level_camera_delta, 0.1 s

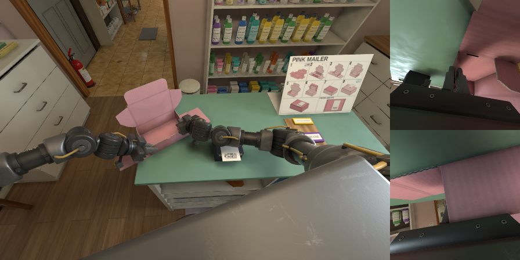R -71 612 499, -47 55 70, -83 0 -56, 3. L -188 614 340, 52 77 38, -57 -1 82, 7. Base. Camera 659, 0 81 58, 100 0 0

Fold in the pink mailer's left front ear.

R500501501500500500497 L501500499499502499519 B500500500
